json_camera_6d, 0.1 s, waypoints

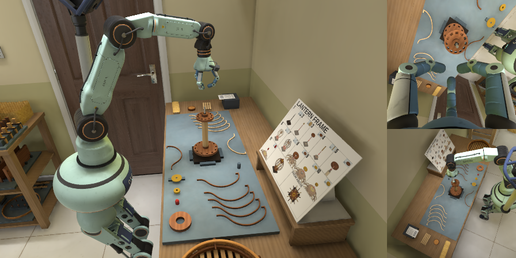R 52 -194 1198, 4 86 51, -100 8 -6, 24, tips 0 -21 133, 17 10 132, -17 10 132. Base. Camera 851, -5 -85 -52
{"arm": {"position": [0.052, -0.194, 1.198], "rotation": [0.089, 0.508, -0.857, -0.995, 0.080, -0.056], "gripper": 0.024, "thumb": [0.000, -0.021, 0.133], "index": [0.017, 0.010, 0.132], "middle": [-0.017, 0.010, 0.132]}, "base": [0.000, 0.000, 0.000]}

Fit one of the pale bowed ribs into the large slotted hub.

{"arm": {"position": [0.052, -0.194, 1.198], "rotation": [0.089, 0.507, -0.857, -0.995, 0.080, -0.056], "gripper": 0.026, "thumb": [0.000, -0.021, 0.132], "index": [0.017, 0.010, 0.132], "middle": [-0.018, 0.011, 0.133]}, "base": [0.010, 0.052, 0.003]}
